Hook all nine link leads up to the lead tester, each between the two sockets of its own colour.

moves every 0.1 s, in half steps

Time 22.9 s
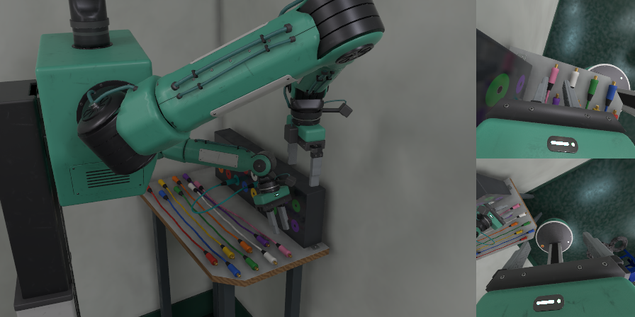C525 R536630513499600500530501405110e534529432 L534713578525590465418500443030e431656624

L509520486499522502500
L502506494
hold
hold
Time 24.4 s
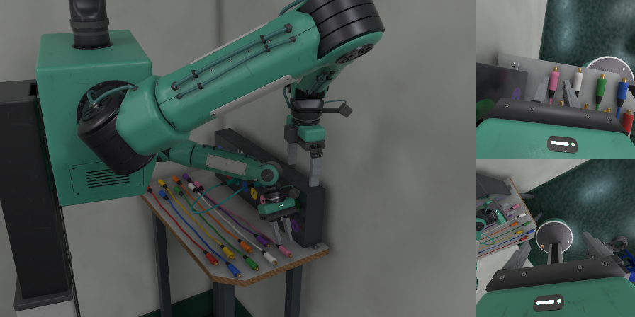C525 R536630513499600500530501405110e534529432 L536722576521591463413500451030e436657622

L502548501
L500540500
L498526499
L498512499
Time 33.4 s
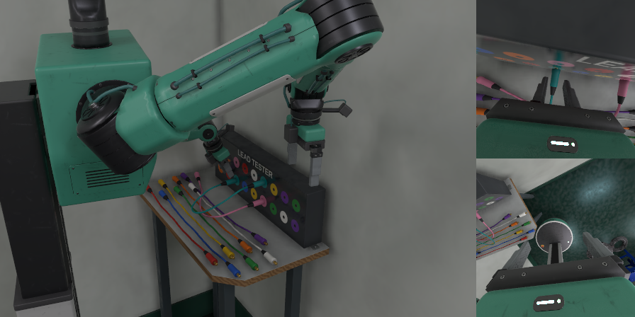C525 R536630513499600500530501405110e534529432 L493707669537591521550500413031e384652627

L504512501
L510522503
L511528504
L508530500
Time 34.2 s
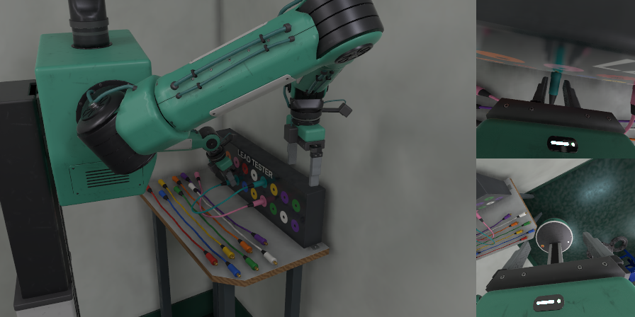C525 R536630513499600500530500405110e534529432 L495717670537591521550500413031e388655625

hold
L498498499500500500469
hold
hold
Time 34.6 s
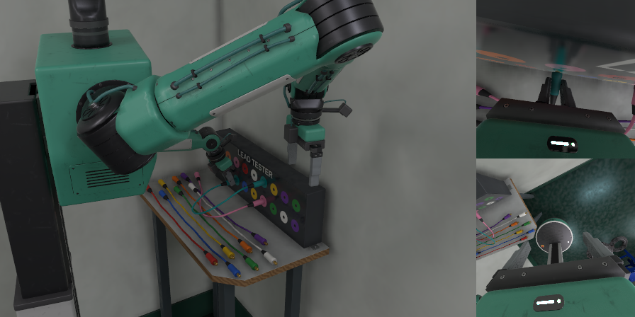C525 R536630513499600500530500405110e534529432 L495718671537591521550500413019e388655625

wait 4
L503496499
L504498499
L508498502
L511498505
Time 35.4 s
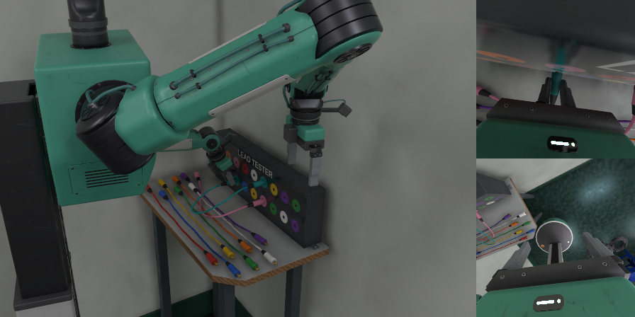C525 R536630513499600500530501405110e534529432 L495718671536591521550500413018e388655625

L515500507
hold
L514500509
hold
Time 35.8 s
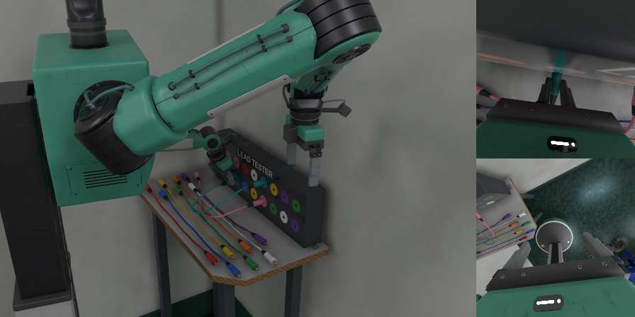C525 R535630512499600500530501405110e534529432 L495718671536591520550500413018e390655626

hold
L509500505
L504500501
L501500498
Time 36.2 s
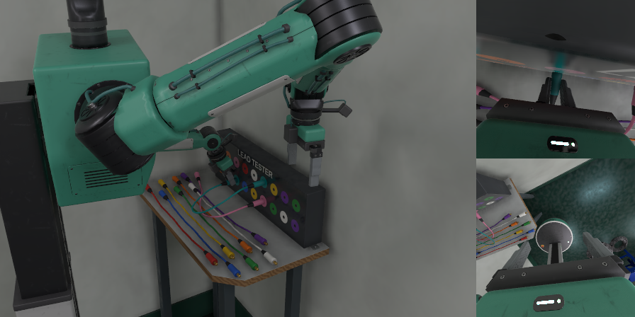C525 R536630513499600500530501405110e534529432 L495718671536591520550500413018e389655626

L499500497
hold
L499500497
hold
hold
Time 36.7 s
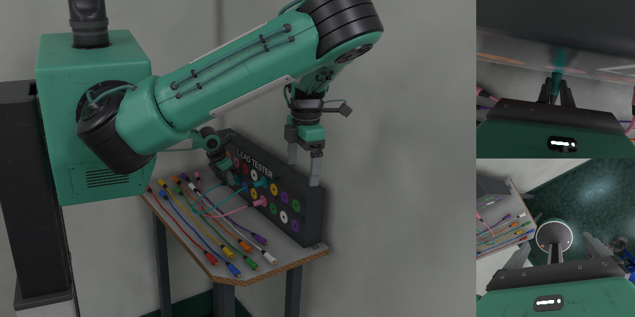C525 R536630513499600500530501405110e534529432 L495718671536591521549500413018e388655626

L499498497500500500511
hold
L499498497
hold
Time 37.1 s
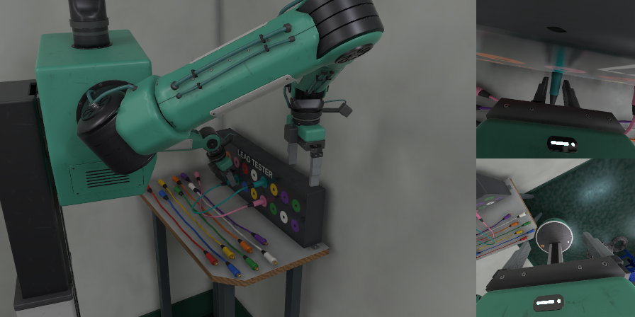C525 R536630513499600500530500405110e534529432 L495718671536591520549500413029e388655626

L497488495
L494472492501502498500
L487448496500496500500
L475422505500486500500
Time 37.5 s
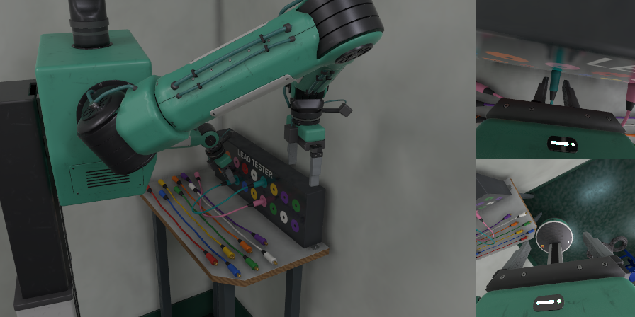C525 R536630513499600500530501405110e534529432 L494714670537591520549500413029e386654626

L464422529500472500500
L449444562500454500500
L440464584500442500500
L438474592502440501500
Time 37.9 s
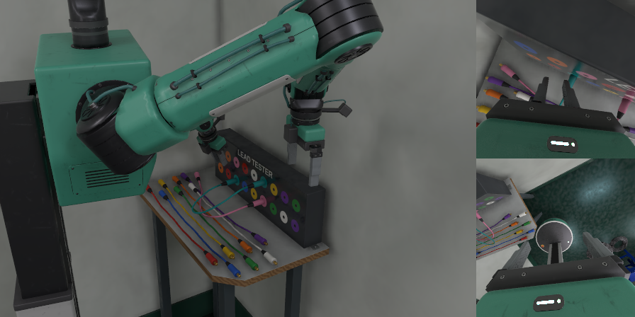C525 R536630513499600500530501405110e534529432 L484700681529591530574499432029e382652627

L437482589502440501500
L436494585502440501500
L438514571502438501500
L443540554502438501500
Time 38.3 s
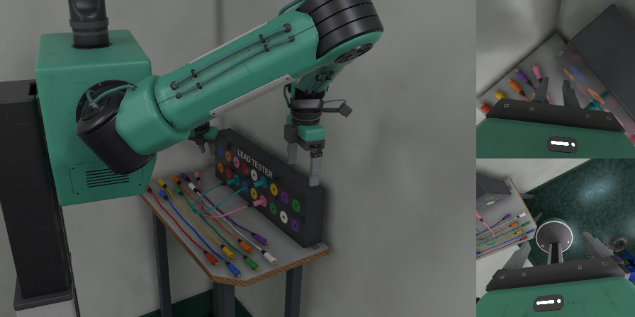C525 R536630513499600500530500405110e534529432 L471699700513591540596499471029e385654626

L451560535499440502500
L459570523499444502500
L470562516502452501500
L479546508502466501500
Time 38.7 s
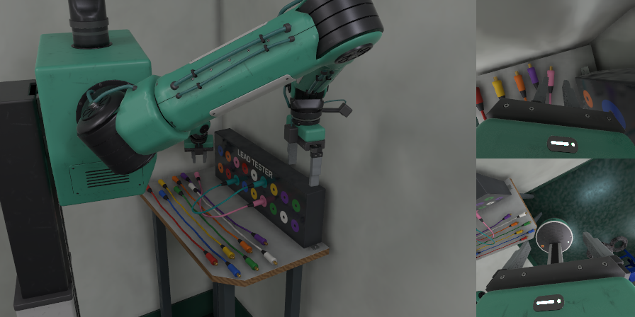C525 R536630513499600500530501405110e534529432 L462713706496591541599500511029e394660621

L487526500502482501500
L492508498
L497500497500498500500
hold
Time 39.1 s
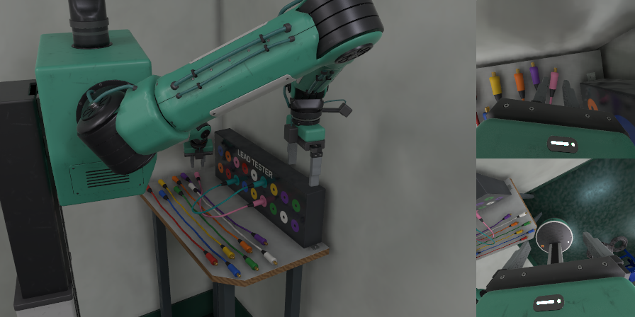C525 R536630513499600500530501405110e534529432 L460716707492591541598500519029e396661620

hold
L499516497
L497536497502498501500
L497548497
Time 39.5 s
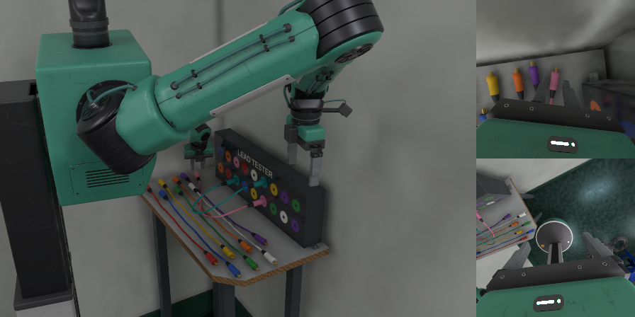C525 R536630513499600500530501405110e534529432 L460720707491591541598500521029e397661620

L499548497500498500500
L499540497
L497528497
L497512497
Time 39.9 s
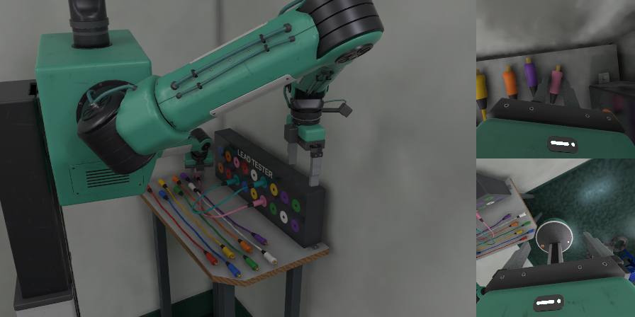C525 R536630513499600500530500405110e534529432 L460730707491591541598500521029e400662618

Le500498506
hold
hold
hold
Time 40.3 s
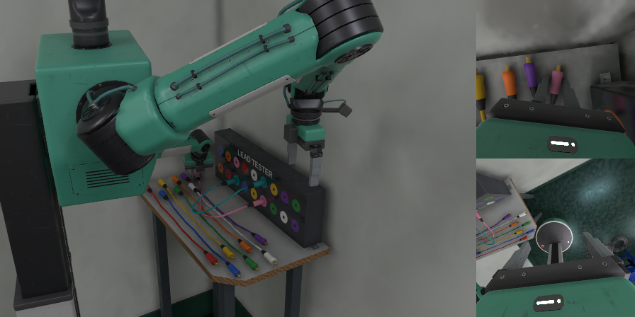C525 R536630513499600500530501405110e534529432 L460730707491591541598500521029e400662619

L499498497500500500470
hold
hold
hold
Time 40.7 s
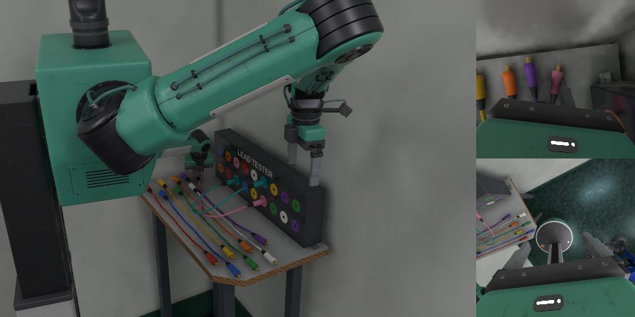C525 R536630513499600500530501405110e534529432 L460730707491591541598500521018e400662619

hold
hold
L505486489500508500500
L515470478500520500500
L528446463500536500500
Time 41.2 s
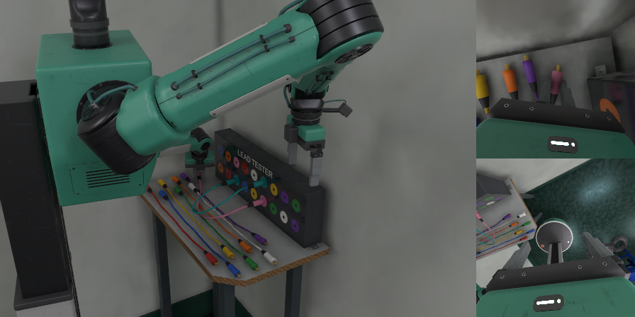C525 R536631513499600500530500405110e534529432 L462726704495591542599500512018e397662619

L539428447500550500500
L545420436500558500500
L547422431501560498500
L547424431499562497500
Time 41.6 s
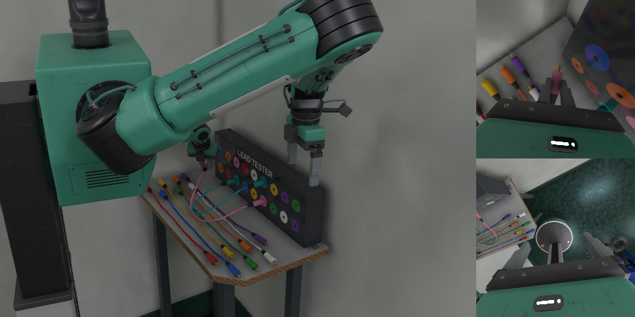C525 R536630513499600500530501405110e534529432 L472710690513590541595500470018e386659619

L545426428498562499500e461464532
L547428429500562500500
L547436429498562499500
L550456434498560499500
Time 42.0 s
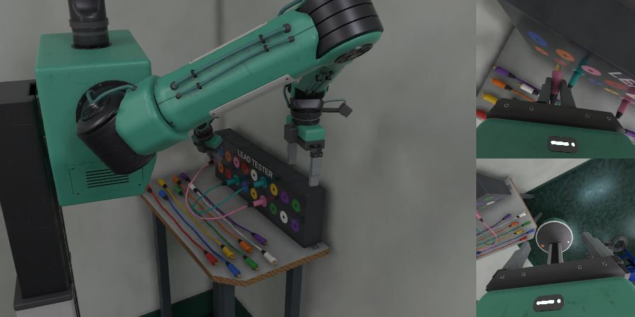C525 R536630513499600500530500405110e534529432 L482697676529591531572500431018e378652626

L550480440498558499500
L541504456500544500500
L527518473500528500500
L513514485501514498500
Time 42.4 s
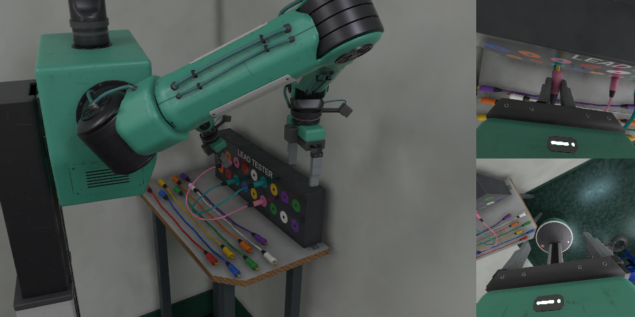C525 R536631513499600500530500405110e534529432 L489698668536591522551501414018e380648630

hold
L499498497
hold
hold
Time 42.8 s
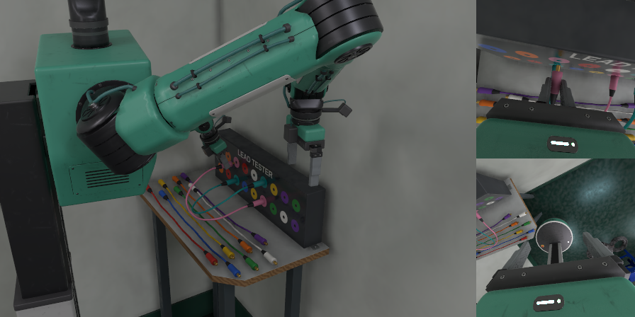C525 R536630513499600500530501405110e534529432 L490699668537590521550500413018e379649630

L500498500499500502500
L502498501
L503496503
L506496506498500499500
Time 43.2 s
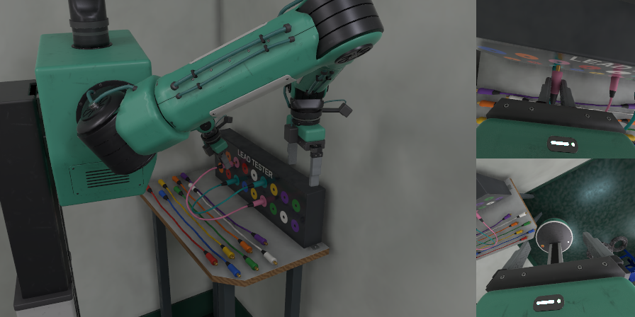C525 R536630513499600500530501405110e534529432 L491699668536591521549500413018e381649631

L512498508
L517498507
L519496508
L526496512
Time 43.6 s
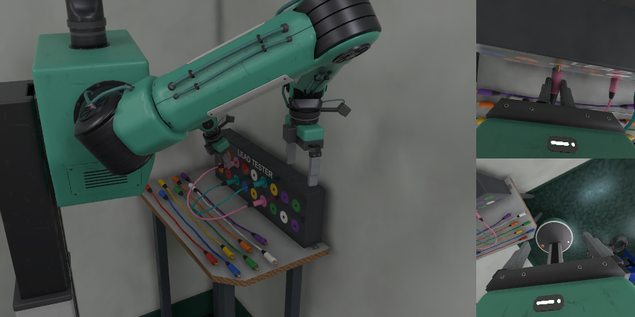C525 R535630512499600500530501405110e534529432 L492699669534592519550500413018e383649632

L531496516
L534498519
L534498519
hold
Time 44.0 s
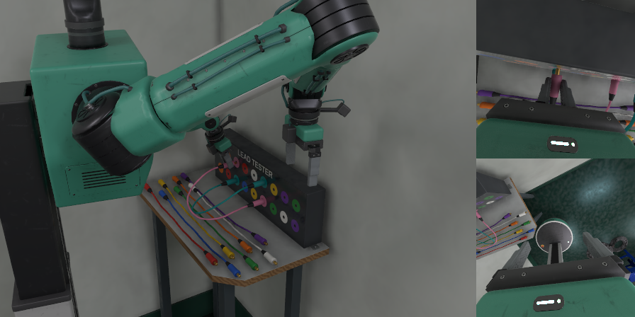C525 R535630512499600500530501405110e534529432 L493699670533592519550500413019e386649633

hold
hold
hold
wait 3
L522496509
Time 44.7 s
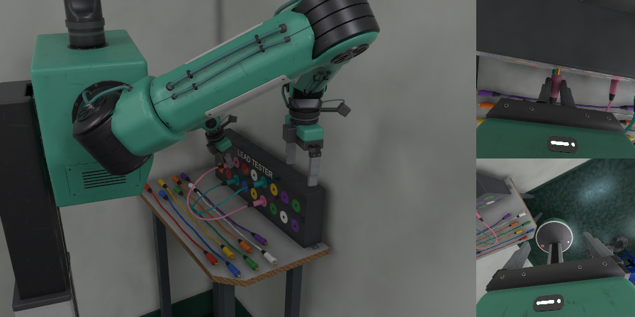C525 R535630512499600500530501405110e534529432 L493699670533593519550500413018e387649633

L515496507
L504494499
L495494494
L490494491
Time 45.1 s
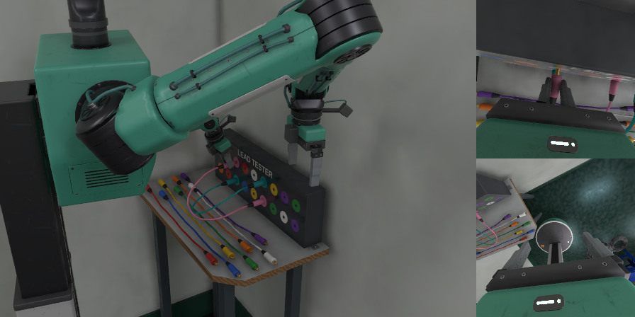C525 R536631513499600500530500405110e534529432 L494699670536591520549500413018e384649632

L483496486
hold
hold
hold
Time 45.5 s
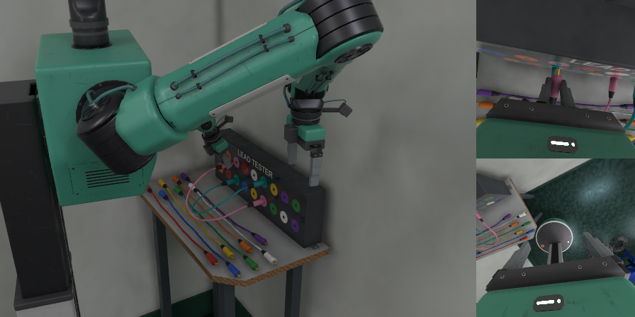C525 R536630513499600500530501405110e534529432 L491699669536591520549500413018e381648631

hold
L500498500499500504500
L502498501498500506500
L507496504498500506500
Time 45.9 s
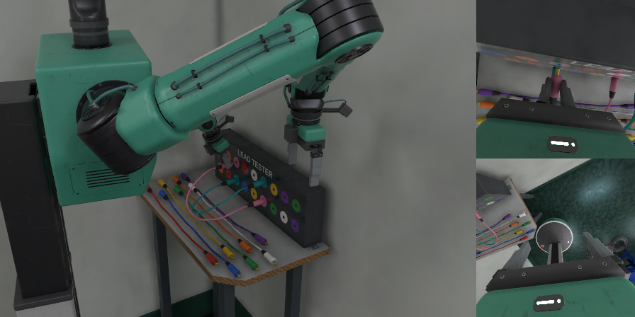C525 R536631513499600500530500405110e534529432 L491699669535592520549500413018e382648632

L513496506499500504500
L518496510
L522498511
L521500515502498501500
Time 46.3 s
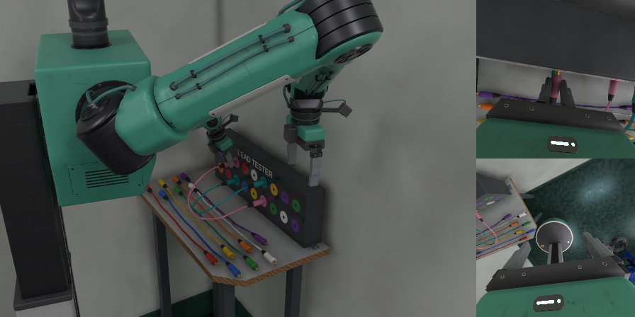C525 R536630512499600500530501405110e534529432 L495699671533593518549500413018e387648634

L519500512
L515500511
hold
hold
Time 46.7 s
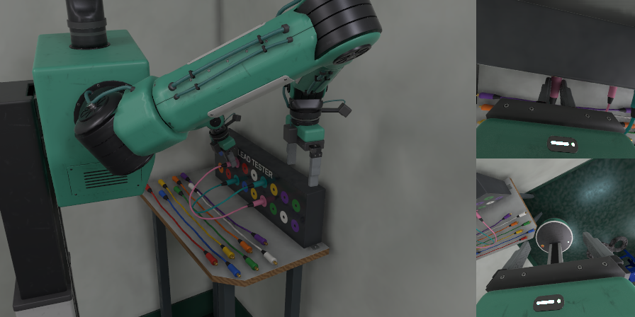C525 R535630512499600500530501405110e534529432 L496699671531593519550501413018e390649634

L506500506
L503500505
L497500501
L496500501
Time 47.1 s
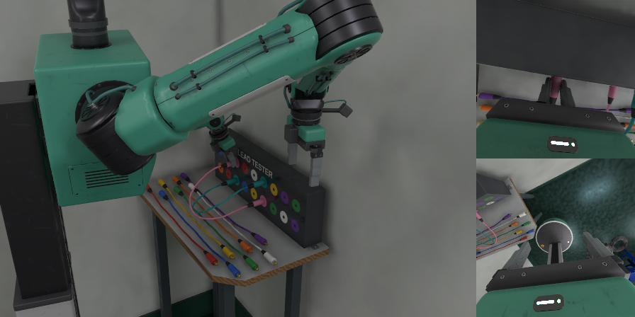C525 R536631513499600500530501405110e534529432 L496699671532593519550501413018e389649634

L496500499
L496500499
hold
L496500499500500500500
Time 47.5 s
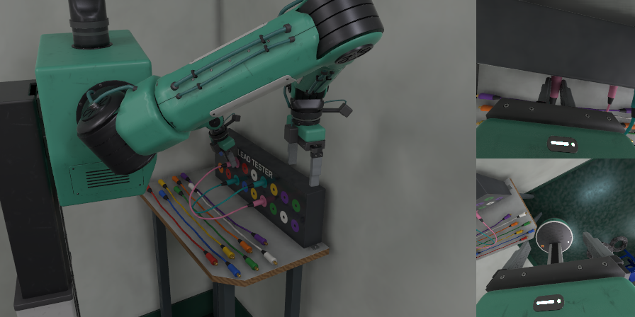C525 R536630513499600500530501405110e534529432 L496699671532593519550501413018e388649634

L496500499500500500512
hold
hold
hold
